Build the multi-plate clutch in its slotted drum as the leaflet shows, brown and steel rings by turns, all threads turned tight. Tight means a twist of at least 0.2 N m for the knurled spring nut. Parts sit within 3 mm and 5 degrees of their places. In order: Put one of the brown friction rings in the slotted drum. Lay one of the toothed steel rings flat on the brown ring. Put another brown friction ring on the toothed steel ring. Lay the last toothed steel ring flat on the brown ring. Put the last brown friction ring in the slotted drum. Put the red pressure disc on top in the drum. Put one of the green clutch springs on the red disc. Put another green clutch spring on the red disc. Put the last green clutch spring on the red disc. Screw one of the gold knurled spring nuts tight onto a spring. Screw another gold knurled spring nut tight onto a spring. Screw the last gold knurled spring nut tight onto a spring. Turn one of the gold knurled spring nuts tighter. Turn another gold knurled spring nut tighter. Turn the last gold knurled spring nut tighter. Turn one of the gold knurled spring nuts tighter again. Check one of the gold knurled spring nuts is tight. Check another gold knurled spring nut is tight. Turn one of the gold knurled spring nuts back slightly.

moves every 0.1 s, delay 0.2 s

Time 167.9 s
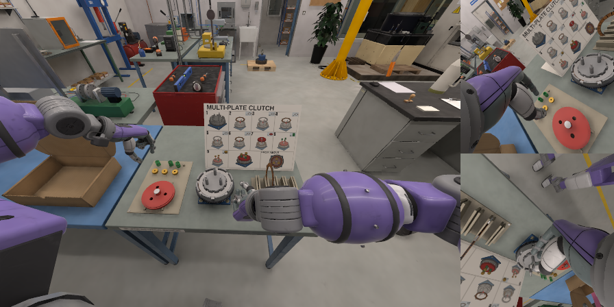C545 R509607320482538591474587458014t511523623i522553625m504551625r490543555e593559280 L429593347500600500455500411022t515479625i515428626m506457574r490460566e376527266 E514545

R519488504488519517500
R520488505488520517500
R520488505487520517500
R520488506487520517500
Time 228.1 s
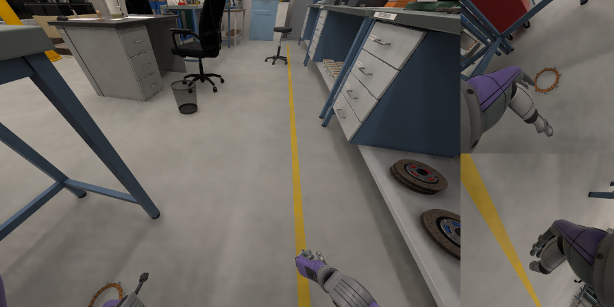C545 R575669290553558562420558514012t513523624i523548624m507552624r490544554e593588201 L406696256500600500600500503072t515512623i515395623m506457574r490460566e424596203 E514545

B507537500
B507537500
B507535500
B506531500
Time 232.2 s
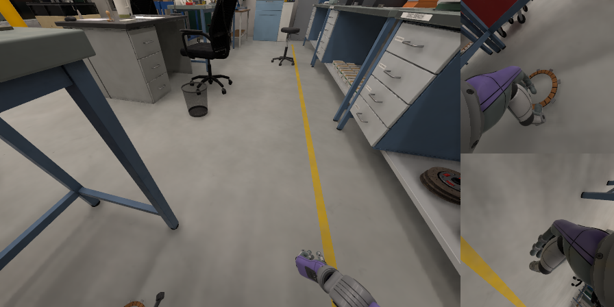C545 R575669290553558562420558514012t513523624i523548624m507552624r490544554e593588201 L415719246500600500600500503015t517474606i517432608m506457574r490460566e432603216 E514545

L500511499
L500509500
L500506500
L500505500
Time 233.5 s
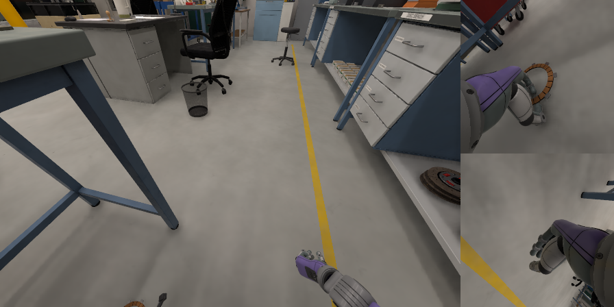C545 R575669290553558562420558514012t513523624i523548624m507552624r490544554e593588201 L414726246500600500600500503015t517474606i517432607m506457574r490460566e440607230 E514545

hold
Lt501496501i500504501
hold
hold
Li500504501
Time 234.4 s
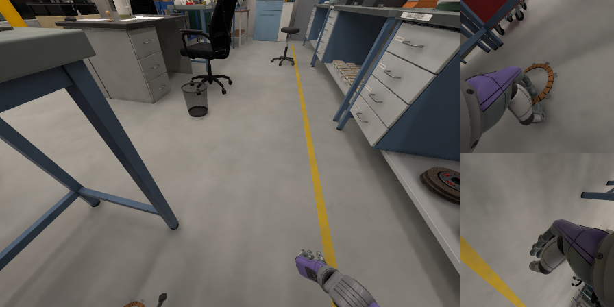C545 R575669290553558562420558514012t513523624i523548624m507552624r490544554e593588201 L414727246500600500600500503009t517471606i518437607m506457574r490460566e440607230 E514545

Lt500497500i500505500
Lt500497500
Lt500497500
Lt500497500i500504501
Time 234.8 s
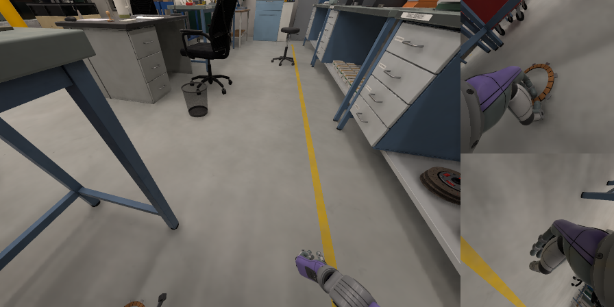C545 R574669290553558562420558514012t513523624i523548624m507552624r490544554e593588201 L414727246499600500600501504005t517468606i518439607m506457574r490460566e440607231 E514545

Lt500502500
hold
Li500504500
Li500504500
hold
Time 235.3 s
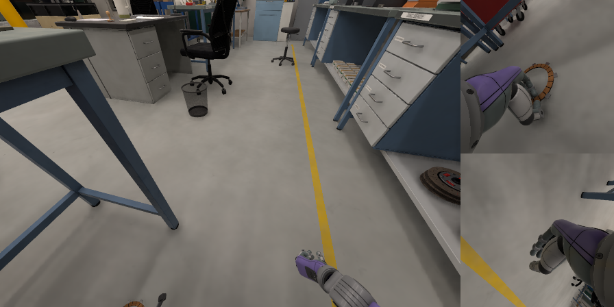C545 R575669290553558562420558514012t513523624i523548624m507552624r490544554e593588201 L413727246499600500600501504004t517468606i518441607m506457574r490460566e440607231 E514545

Li500504501
hold
Li500504500
Li500505500
hold
Lt500499500i500501500
Lt501497499i501502499m500500498r500500498
Lt501496498i501503498m500500497r500500497
Lt501497499m500500497r500500497
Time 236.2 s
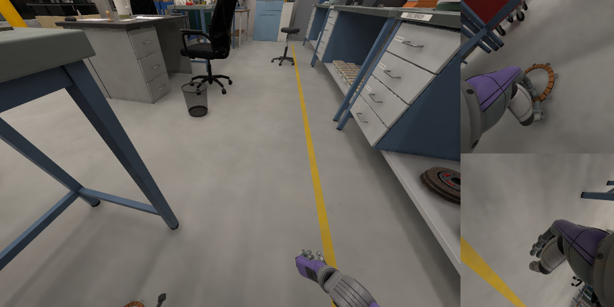C545 R575669290553558562420558514012t513523624i523548624m507552624r490544554e593588201 L413727246499600500600501504003t517468606i519443607m506457574r490460566e440607231 E514545

Lt500498499m500500497r500500497
Li500505499m500500497r500500497
Lm500500497r500500497
hold
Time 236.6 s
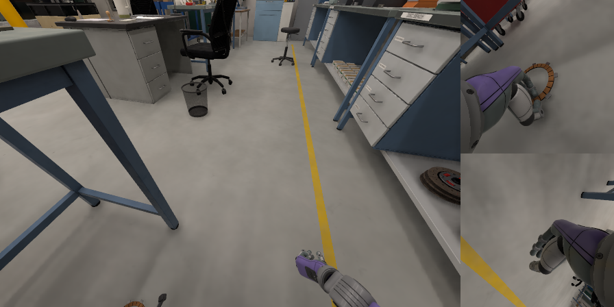C545 R574669290553558562420558514012t513523624i523548624m507552624r490544554e593588201 L414727246499600500600501504002t518466606i519442607m506457570r490460562e440607231 E514545

Lm500500497r500499498
L502501500
L501499500
L501496500m500499498r500499498
L500494500
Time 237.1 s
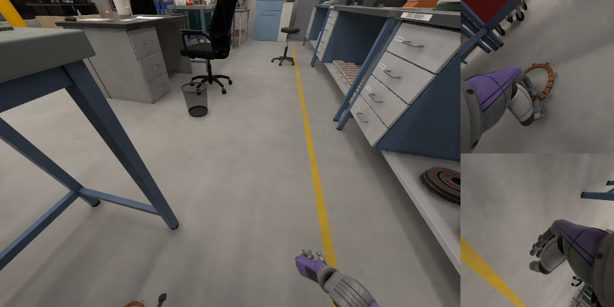C545 R575669290553558562420558514012t513523624i523548624m507552624r490544554e593588201 L414727246499600500600501503002t517466606i518442607m506457566r490459559e440607231 E514545

L499492500
L499491500
L500490500
L500490500
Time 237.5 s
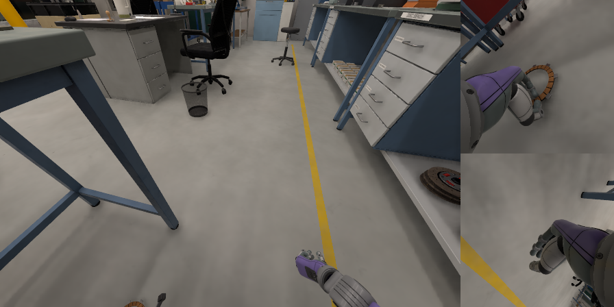C545 R575669290553558562420558514012t513523624i523548624m507552624r490544554e593588201 L414724246500600500600500503002t518466606i518443608m506456564r490458557e437606225 E514545

L500490500
L500490500
L500490500
L500490500
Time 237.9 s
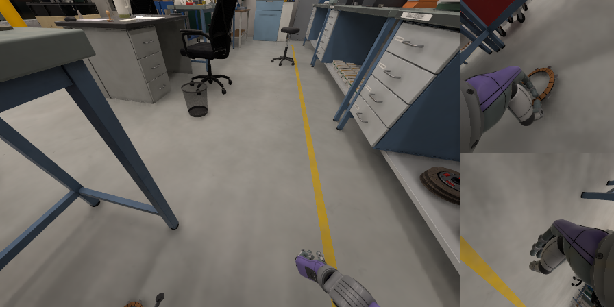C545 R575669290553558562420558514012t513523624i523548624m507552624r490544554e593588201 L414720246500600500600500503002t518466606i518442609m506456564r490458557e434604218 E514545

L500491500
L499492499
L499493500
hold
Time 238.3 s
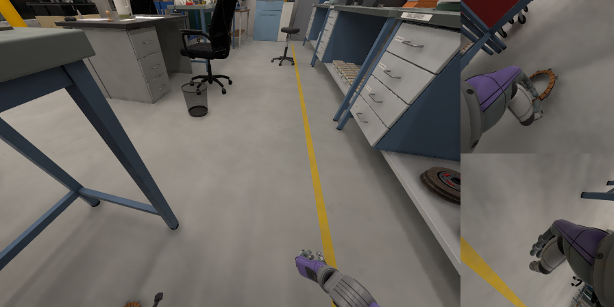C545 R575669290553558562420558514012t513523624i523548624m507552624r490544554e593588201 L414716246500600500600500503002t518466606i518442609m506456564r490458557e431602213 E514545

Lt499500500i501506496
hold
hold
L500499501t501497499i501503499
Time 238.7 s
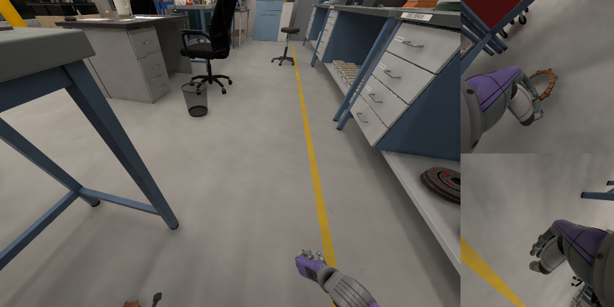C545 R575669290553558562420558514012t513523624i523548624m507552624r490544554e593588201 L414714246500600500600500503002t518466606i518442609m506456564r490458557e430601211 E514545

L500498500t501496499
L499495500t501496501i500501502m500501510r500502509
L498492500t500496501
L497490500t500496501
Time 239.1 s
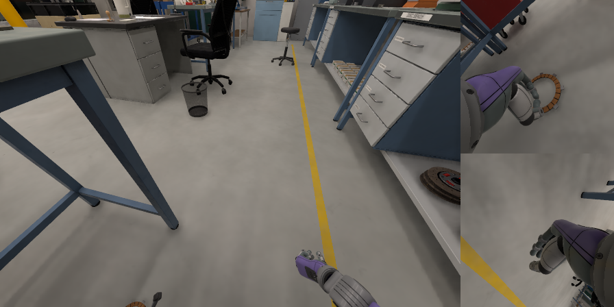C545 R575669290553558562420558514012t513523624i523548624m507552624r490544554e593588201 L414714246500600500600500503000t518464605i520448606m506456564r490458557e430601211 E514545

L498490499t500496500
L499494499t500500499
Lt500498498i500503498m500500499r500500499
Lm500500497r500500497
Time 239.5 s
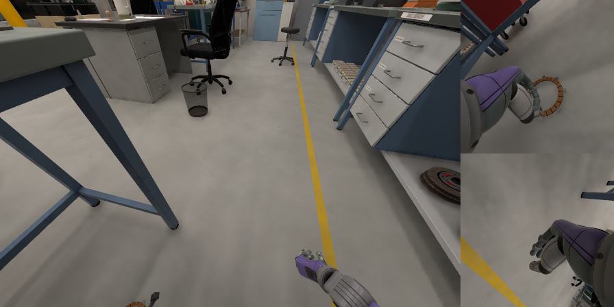C545 R575669290553558562420558514012t513523624i523548624m507552624r490544554e593588201 L413710246500600500600500503000t518460607i519448608m507457574r490460566e428599208 E514545

L500500500t500497498i500504498m500500498
Lt500501500i500499500r500500499
Lt500507501i499490501m500500501r500500502
Lt500510499i498484500m500500502r500500503
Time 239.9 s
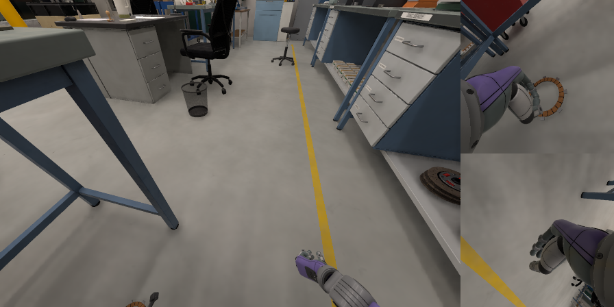C545 R575669290553558562420558514012t513523624i523548624m507552624r490544554e593588201 L413710246500600500600500503000t518460606i519449607m507457572r490460563e428599207 E514545

Lt500511500i498485500
Lt500509501m500500502
Lt500505501
hold
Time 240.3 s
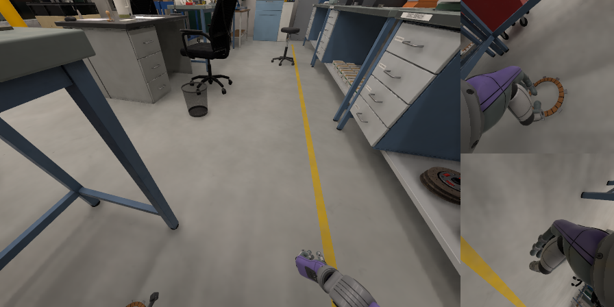C545 R575669290553558562420558514012t513523624i523548624m507552624r490544554e593588201 L413710246500600500600500503009t517470605i518435607m507457573r490460566e427599207 E514545

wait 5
L501501500
L502504500
L504507500500501500500
L505510500500502500500
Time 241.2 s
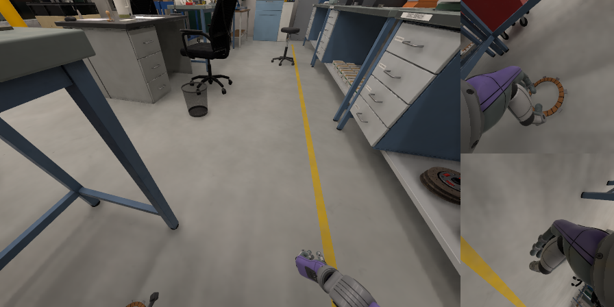C545 R575669290553558562420558514012t513523624i523548624m507552624r490544554e593588201 L413710246500600500600500503016t518475606i517431607m507457574r490460566e428599207 E514545

L506511499500502500500
L506511499500502500500
L504509499500502500500
L502506500
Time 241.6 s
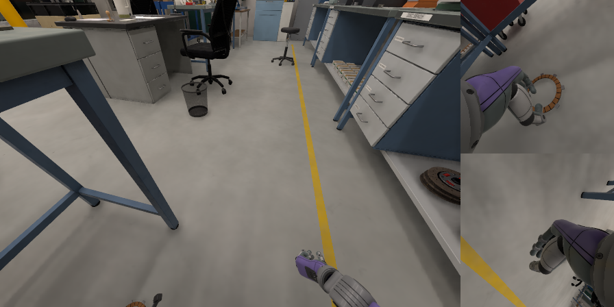C545 R575669290553558562420558514012t513523624i523548624m507552624r490544554e593588201 L415714245500600500600500501016t518475606i517431607m507457574r490460566e430601210 E514545

hold
L501501500
hold
hold
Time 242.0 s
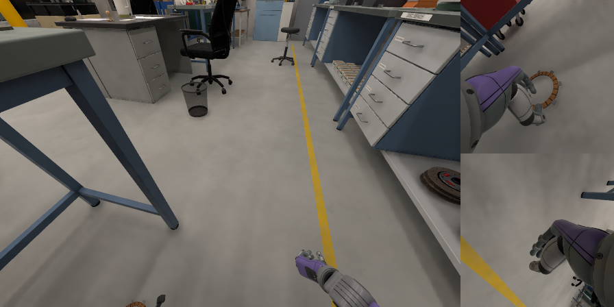C545 R575669290553558562420558514012t513523624i523548624m507552624r490544554e593588201 L416716245500600500600500499016t518475606i517431607m507457574r490460566e432602213 E514545

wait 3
L500502500
L500505499
L500509499
L499513500
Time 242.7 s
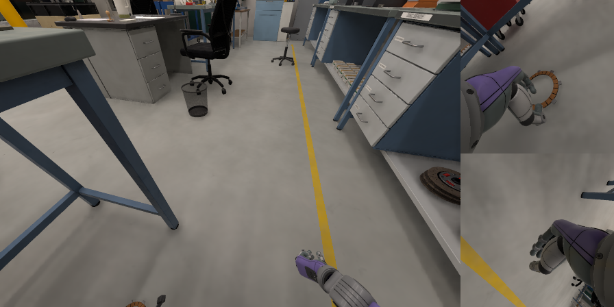C545 R575669290553558562420558514012t513523624i523548624m507552624r490544554e593588201 L416717245500600500600500499016t518475606i517431607m507457574r490460566e432602213 E514545

L499514499
L500514500
L500512499
L500509500
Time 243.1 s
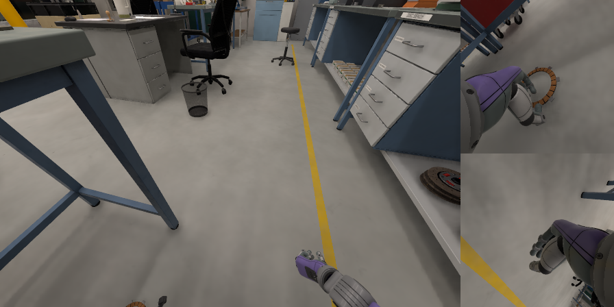C545 R575669290553558562420558514012t513523624i523548624m507552624r490544554e593588201 L416722245500600500600500499016t518475606i517431607m507457574r490460566e435604218 E514545

L500507500
L500505500
L500504500
L500503500
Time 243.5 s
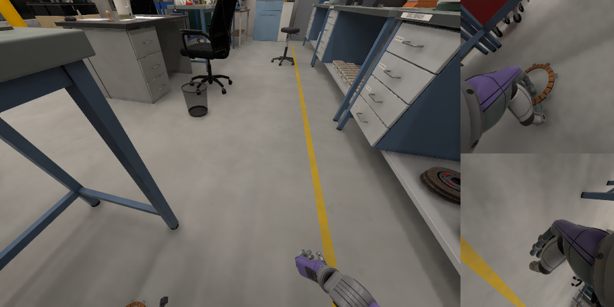C545 R575669290553558562420558514012t513523624i523548624m507552624r490544554e593588201 L416726245500600500600500499016t518475606i517431607m507457574r490460566e439606226 E514545

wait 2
Li500500501
Lt499500500
Lt500497500i500502501
Lt500495500i500504501
Li500504501
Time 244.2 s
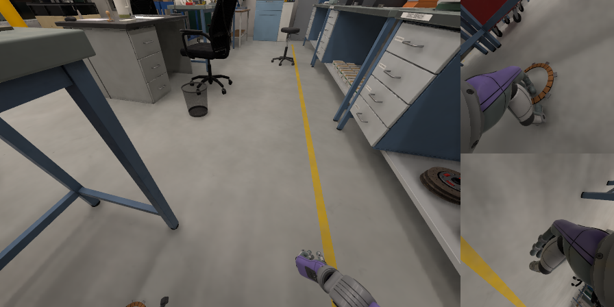C545 R575669290553558562420558514012t513523624i523548624m507552624r490544554e593588201 L416727245500600500600500499016t517475606i517431607m507457574r490460566e440607229 E514545

Li500505500
Li500505500
Lt500499500
Lt500498501i500504501
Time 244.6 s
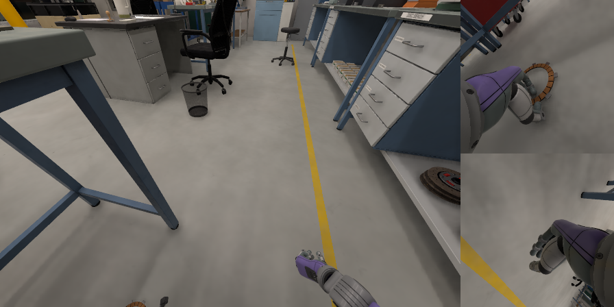C545 R575669290553558562420558514012t513523624i523548624m507552624r490544554e593588201 L416727245499600500600501500009t518470606i518435607m507457574r490460566e440607229 E514545

Lt500497501i500504501
Lt500497500i500504501
Lt500496500i501505500
Li501505500
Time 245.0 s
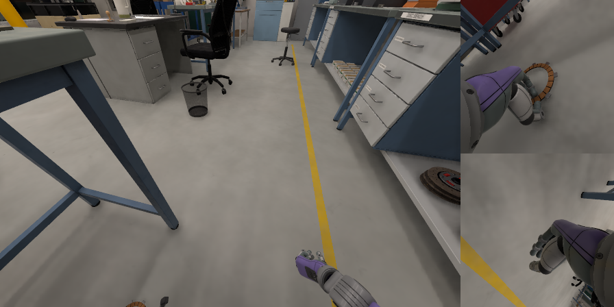C545 R575669290553558562420558514012t513523624i523548624m507552624r490544554e593588201 L416726245499600500600501500006t517468607i518439608m507457574r490460566e440607228 E514545

Lt500502500i501505500
Lt500501499i500501499
Lt500498498i500503498m500500497r500500498
Lr500500497
Lt500497499m500500497r500500497
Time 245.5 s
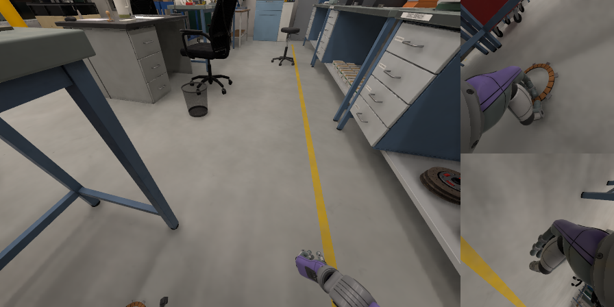C545 R575669290553558562420558514012t513523624i523548624m507552624r490544554e593588201 L415726245499600500600501500003t518467606i519443608m507457574r490460566e440607228 E514545

Lm500500497r500500497
Lm500500497r500500497
Li501504499m500500497r500500497
Lm500500497r500499497
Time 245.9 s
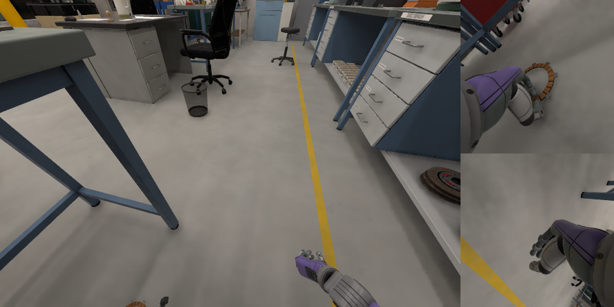C545 R575669290553558562420558514012t513523624i523548624m507552624r490544554e593588201 L416727245500600500600500500002t517466606i518442607m507457571r490460562e440607229 E514545

L500498500
L499496500m500500497r500499498
L498494500
L499493500
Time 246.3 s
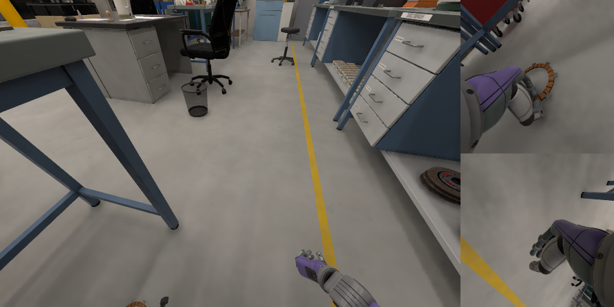C545 R575669290553558562420558514012t513523624i523548624m507552624r490544554e593588201 L416726245500600500600500499002t518466606i519442608m507457567r490459559e440607228 E514545

L500493500500500498500t500496498i500504498m500499499r500499499
L499491500500500495500
L498490500500500492500
L498489500500500490500
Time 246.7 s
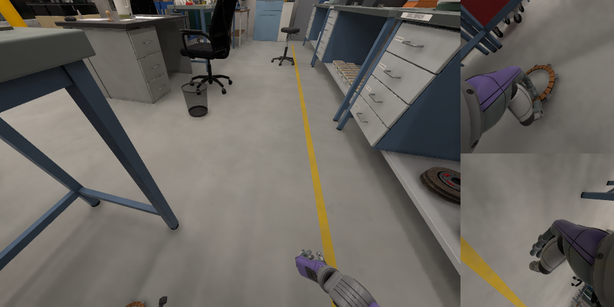C545 R575669290553558562420558514012t513523624i523548624m507552624r490544554e593588201 L416724245501600500600499500002t517466606i519442608m507456565r490458557e437605222 E514545

L498488500500500489500
L498487500500500488500
L497488500500500488500
L497488500500500488500
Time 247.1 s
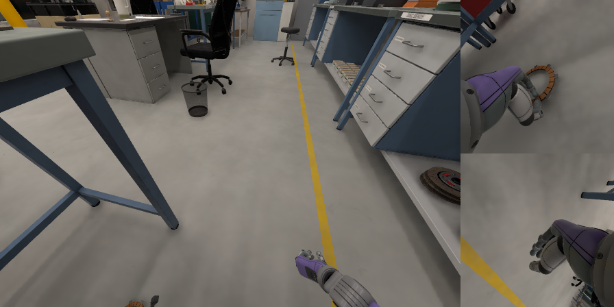C545 R575669290553558562420558514012t513523624i523548624m507552624r490544554e593588201 L415719245514599500599486500002t517466606i518442608m507456564r490458557e429601213 E514545

L497488500500500488500
L497488500500500487500e471485497
L497489500500500487500
L497490500500500488500
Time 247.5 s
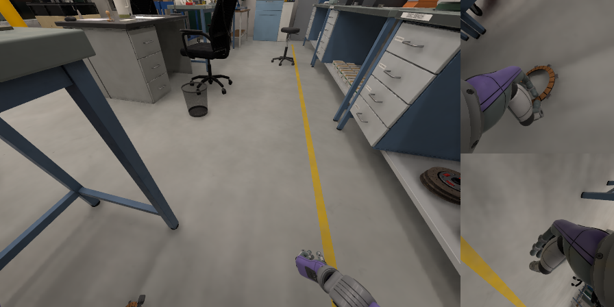C545 R575669290553558562420558514012t513523624i523548624m507552624r490544554e593588201 L415714245530595499595470500002t517466606i518442608m507456564r490458557e419596208 E514545

L497491500500500489500
L497492500500500490500
L497493500500500491500
L497493500500500492500
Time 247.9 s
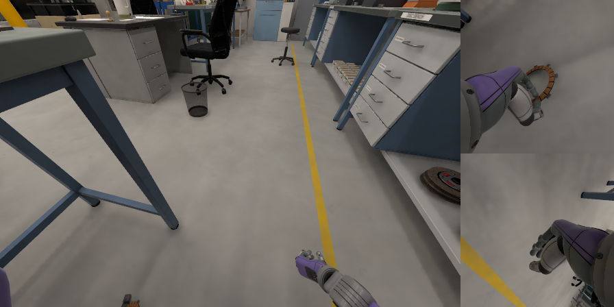C545 R575669290553558562420558514012t513523624i523548624m507552624r490544554e593588201 L415710245546589500589454500002t517466606i518442608m507456564r490458557e409590208 E514545

L497494500500500494500
L498496500500500495500
L499498500
Lt501497499i501505497
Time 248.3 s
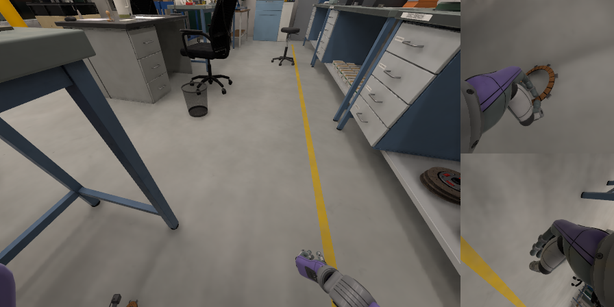C545 R575669290553558562420558514012t513523624i523548624m507552624r490544554e593588201 L414707245555583500583445500002t517466606i518442608m507456564r490458557e402587210 E514545

hold
hold
hold
hold
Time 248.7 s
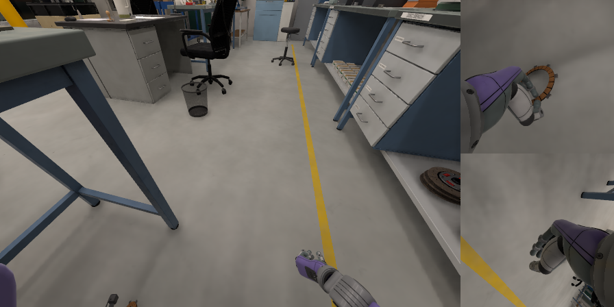C545 R575669290553558562420558514012t513523624i523548624m507552624r490544554e593588201 L414706245557582500582443500002t518466606i518442608m507456564r490458557e401586211 E514545

hold
L500498500500501498500
L499497500500501496500
L498496500500500494500
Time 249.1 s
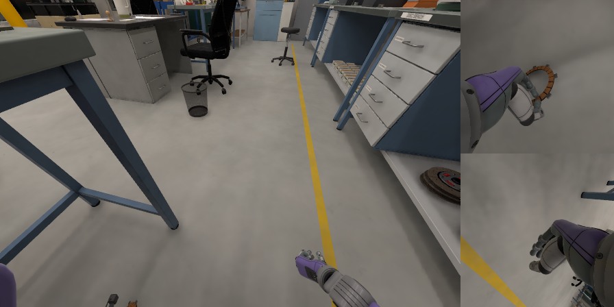C545 R575669290553558562420558514012t513523624i523548624m507552624r490544554e593588201 L414706245557582500582443500002t518466606i518443608m507456564r490458557e401586211 E514545

L498495500500500493500
L498494500500500492500
L498494500500500491500
L498494500500500491500
